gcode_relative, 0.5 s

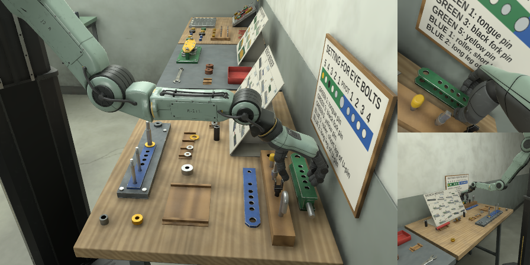R 656 439 77, 10 9 -99, 75 65 14, 48, tips 20 23 149, 27 90 150, 5 90 150, -16 91 145. Base. Camera 980 -243 626, -63 60 -50, 69 72 -1

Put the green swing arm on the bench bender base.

G91 G1 X4.9 Y17.7 Z-16.0 A2.6 B-3.4 C0.0 S48.0
